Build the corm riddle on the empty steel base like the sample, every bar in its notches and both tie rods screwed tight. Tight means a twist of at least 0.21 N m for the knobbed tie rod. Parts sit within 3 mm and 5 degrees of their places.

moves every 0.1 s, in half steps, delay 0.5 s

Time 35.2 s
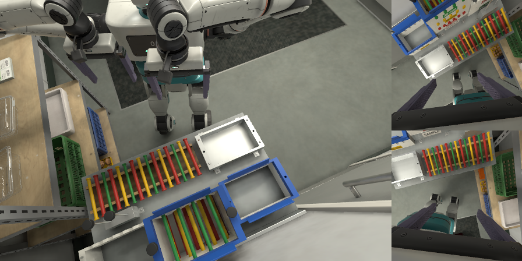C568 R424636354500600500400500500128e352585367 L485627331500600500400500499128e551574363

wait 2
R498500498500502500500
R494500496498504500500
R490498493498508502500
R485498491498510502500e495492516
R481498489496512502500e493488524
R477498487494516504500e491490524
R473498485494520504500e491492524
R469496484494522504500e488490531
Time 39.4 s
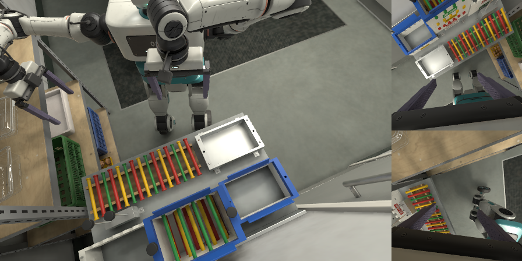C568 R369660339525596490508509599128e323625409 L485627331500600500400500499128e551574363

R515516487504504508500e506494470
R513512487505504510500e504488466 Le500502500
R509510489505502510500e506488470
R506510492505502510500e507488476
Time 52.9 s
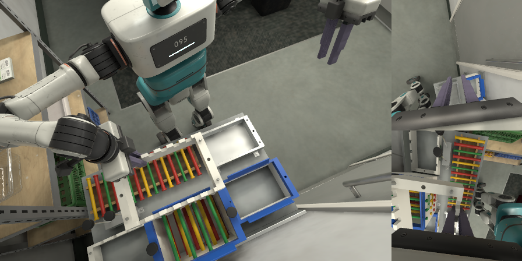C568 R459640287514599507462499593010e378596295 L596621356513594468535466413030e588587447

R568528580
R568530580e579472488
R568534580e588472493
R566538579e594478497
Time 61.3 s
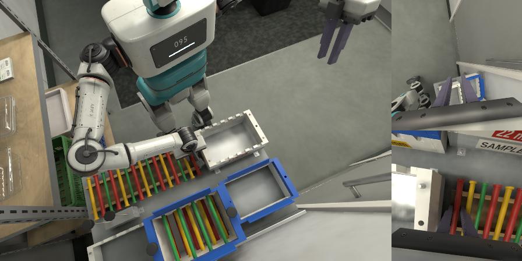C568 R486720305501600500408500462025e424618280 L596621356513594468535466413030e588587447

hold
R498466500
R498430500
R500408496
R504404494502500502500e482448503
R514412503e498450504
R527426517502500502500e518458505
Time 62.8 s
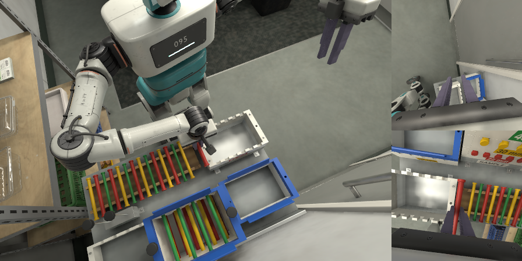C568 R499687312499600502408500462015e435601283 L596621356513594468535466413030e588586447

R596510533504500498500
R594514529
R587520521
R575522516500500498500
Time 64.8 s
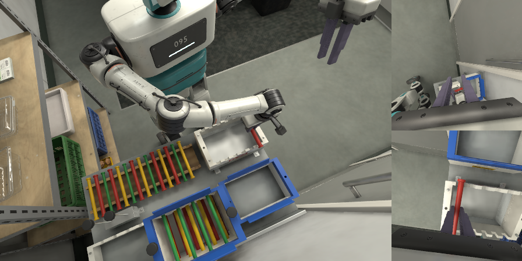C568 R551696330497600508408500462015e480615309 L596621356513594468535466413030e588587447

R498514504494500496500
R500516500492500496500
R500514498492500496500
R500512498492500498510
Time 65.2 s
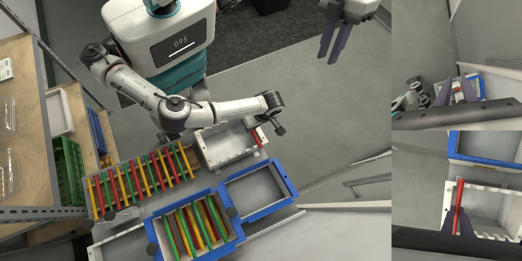C568 R551698330497600508408500462015e481616310 L596621356513594468535466413030e588587447

R500506496496500498505
R498502498
R498502498500500500500
hold
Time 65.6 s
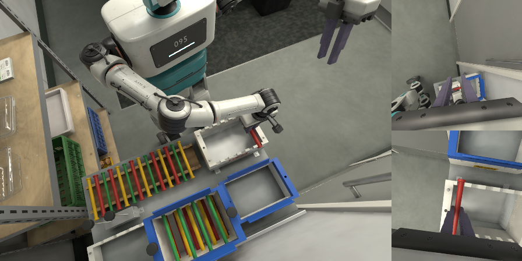C568 R551701331500600503408501462015e481616309 L596621356513594468535466413030e588587447

hold
hold
hold
hold
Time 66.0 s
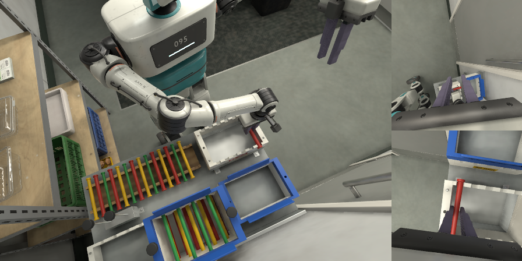C568 R551702330501600500408501462020e480616309 L596621356513594468535466413030e588587447

R500468500
R496440498500500500505
R483444489
R467460480
R442464465
R422462456
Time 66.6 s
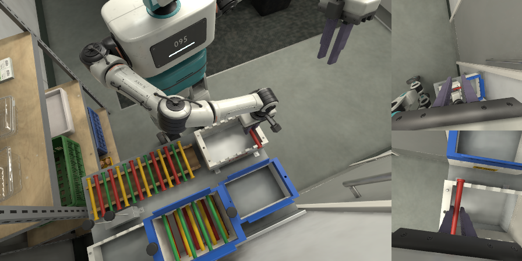C568 R551702330501600500408501462020e480614309 L596621356513594468535466413030e588587447

R409468453e419462442
R405480453
R401494455
R400504457
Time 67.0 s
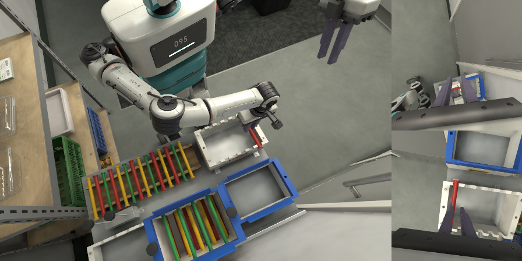C568 R545690327501600500408501462020e473607302 L596621356513594468535466413030e588587447

R398512461
R398516465
R398520469e405502479
R398526471e407504487
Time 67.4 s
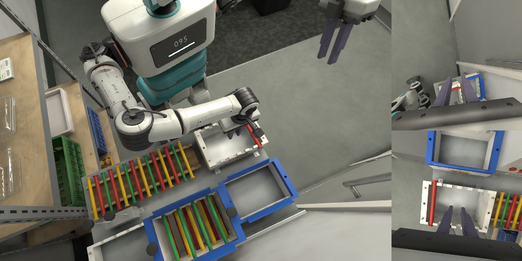C568 R525684316502600500408501462024e453601289 L596621356513594468535466413030e588587447

R402536471e405514491
R406544471e410522497
R410554473e418528502
R416560472
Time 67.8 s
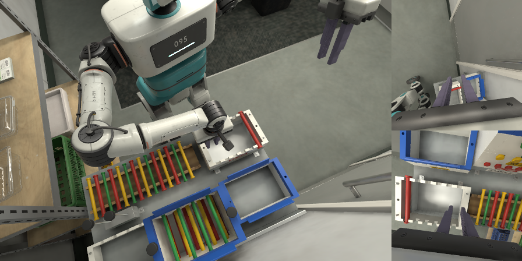C568 R503687308502600500408501462024e430601282 L596621356513594468535466413030e588587447

R423560474500500502500
R431556478
R455544484
R478528491
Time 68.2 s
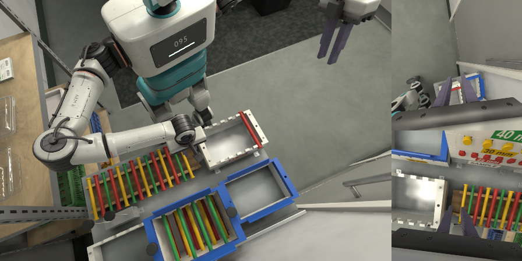C568 R481695302501600500408501462024e409605282 L596621356513594468535466413030e588587447

R490516497
R496510498
hold
hold
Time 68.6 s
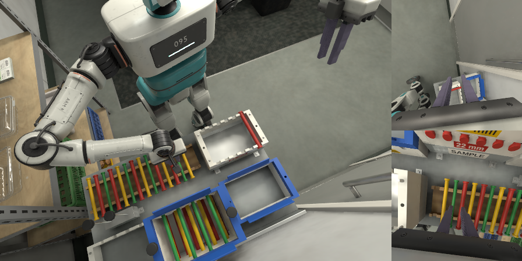C568 R465708297501600500408501462024e396612284 L596621356513594468535466413030e588587447

hold
R500524498
R500544496
R500542498
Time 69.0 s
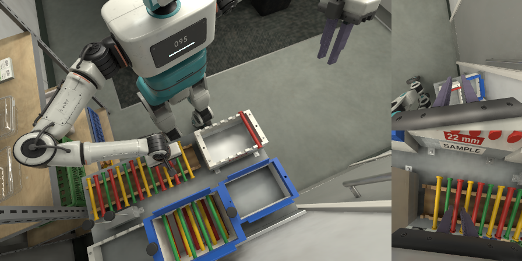C568 R463712296500600500408500462024e395613284 L596621356513594468535466413030e588587447

R500526500
R500512500
Re504496498
hold
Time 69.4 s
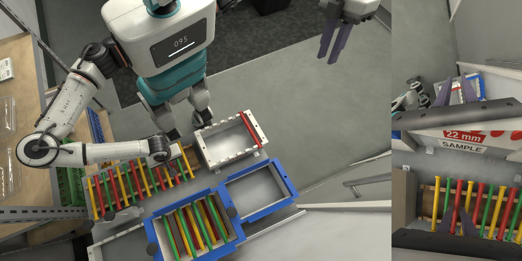C568 R463717295500600500408500462024e397615284 L596621356513594468535466413030e588587447

R500500500500500500475
hold
R500500500
hold
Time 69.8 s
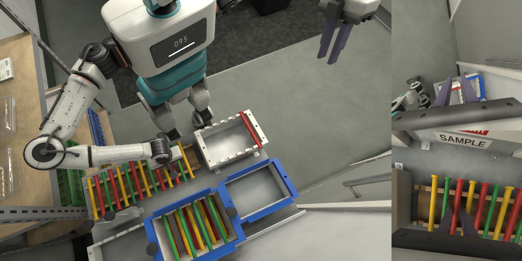C568 R463721295500600500408500462024e398616283 L596621356513594468535466413030e588586447

hold
hold
hold
hold
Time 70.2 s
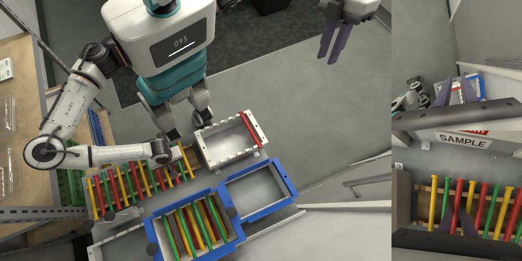C568 R463721295501600500408501462015e398616283 L596621356513594468535466413030e588586447

R498468500
R502434502
R522422509
R543422516502500502500
R561426525504500504500e559460489
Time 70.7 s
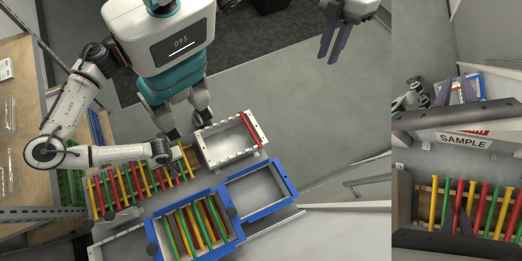C568 R463720295500600500408500462015e398616283 L596621356513594468535466413030e588586447

R574432530506500502500e576460490
R582438530506500502500
R586444530
R592458531504500500500
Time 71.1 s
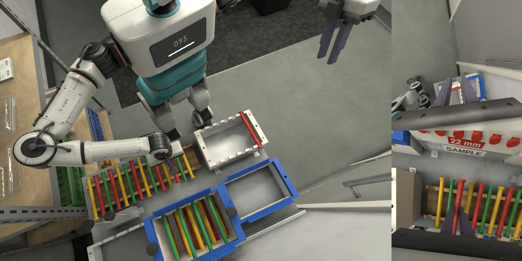C568 R468705297500600500408500462015e399610283 L596621356513594468535466413030e588586447

R596474533506500500500
R590500535
R578520532502500500500e585510514
R549528519502500500500e557512511
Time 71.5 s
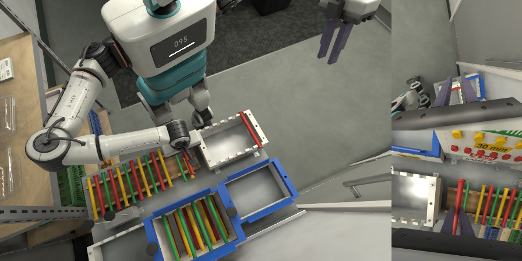C568 R485690304498600504408500462015e417602282 L596621356513594468535466413030e588586447

R520526507
R506518500
R500512500
hold
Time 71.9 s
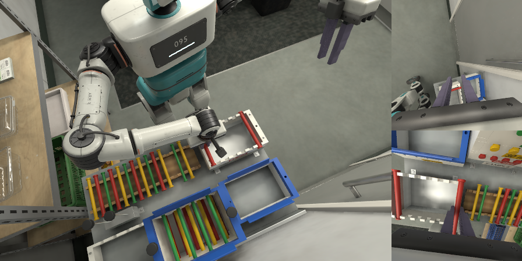C568 R505689311497600507408500462015e438603284 L596621356513594468535466413030e588587447

hold
hold
R500506498
R500512498502498500500
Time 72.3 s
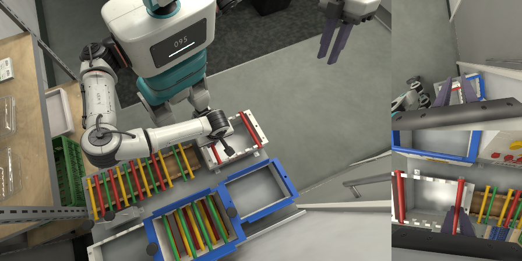C568 R508694312497600508408500462015e441605284 L596621356513594468535466413030e588587447

R500514498
R500512498
R498510500
R496510500
R496510502
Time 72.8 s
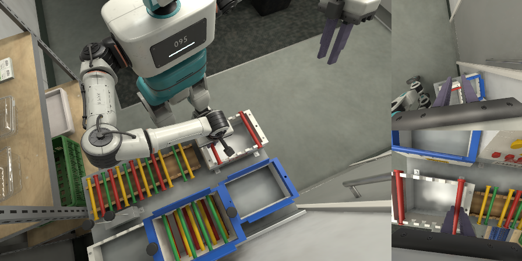C568 R508695312497600508408500462015e441606284 L596621356513594468535466413030e588587447

R496510504498500498500
R496514502494500498500
R498516500490500497500
R500514498490500497500
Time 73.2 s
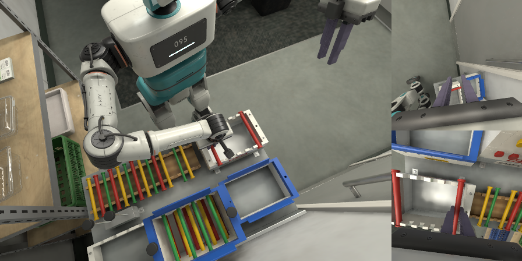C568 R508697312497600509408501461015e441607284 L596621356513594468535466413030e588587447

R500510498492500498510
R500506498496500498505
R502502498
hold
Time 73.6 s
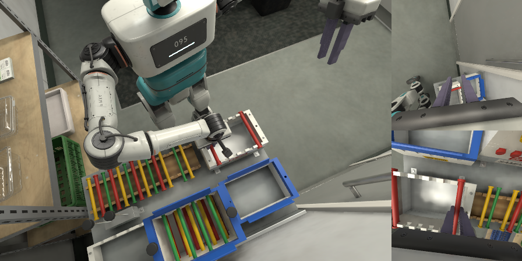C568 R507700312499600505408501461015e442608284 L596621356513594468535466413030e588587447

hold
R498500498
hold
hold
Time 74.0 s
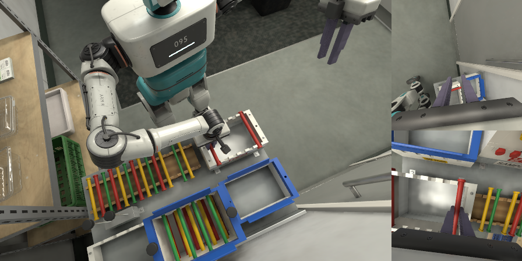C568 R508702312502600501408502461021e443608284 L596621356513594468535466413030e588587447

hold
R498470498
R496440496500500502505
R485434491
R471448482
R450464469500500500500e442474493
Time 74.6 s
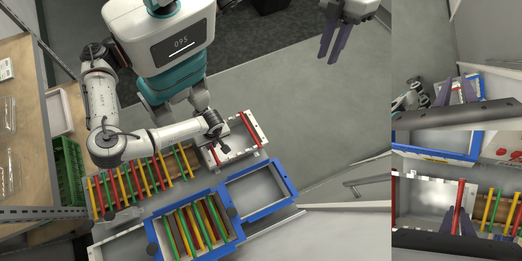C568 R508702312501600501408501461019e442608284 L596621356513594468535466413030e588587447

R430476460
R418500458
R414524461
R416540466
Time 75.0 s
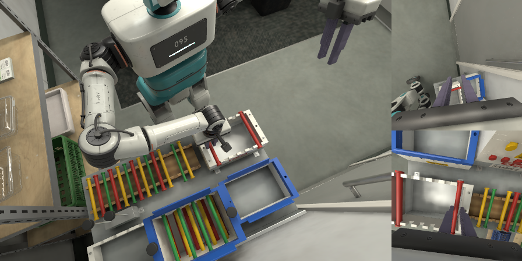C568 R506691311501600500408501461023e437602284 L596621356513594468535466413030e588587447

R416544472
R413542477e421518512
R411540477498502502500
R411538479
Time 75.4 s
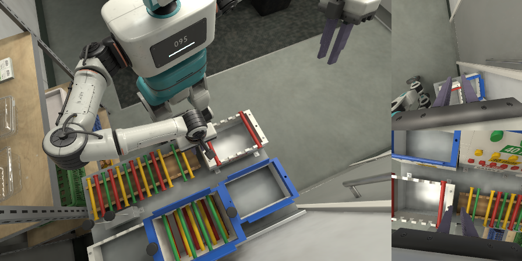C568 R490689302501600501408501461024e417601282 L596621356513594468535466413030e588587447

R411536479
R421534476
R435532477e436532531
R457526482e459524522
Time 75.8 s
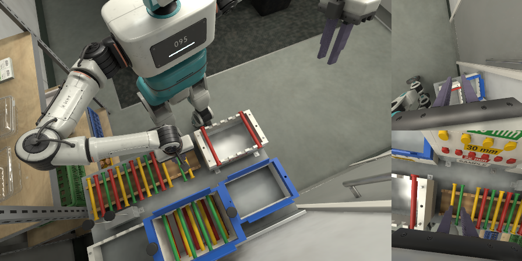C568 R470698296501600500408501461024e397606284 L596621356513594468535466413030e588587447

R479520489
R496512494
R500508500
R500504500
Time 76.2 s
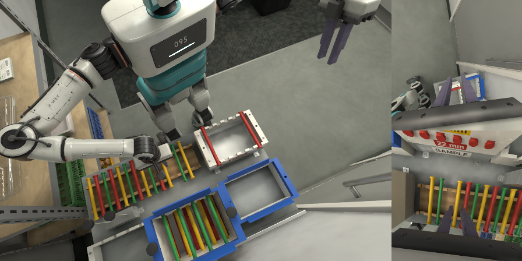C568 R452706291501600500408501462024e379613292 L596621356513594468535466413030e588587447

hold
R500500500
hold
R500504500
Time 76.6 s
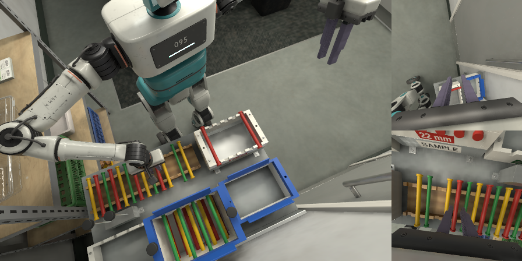C568 R448710289500600500408500462024e378615293 L596621356513594468535466413030e588587447

R500524500
R500544500
R500540498
R498526500
R498512500
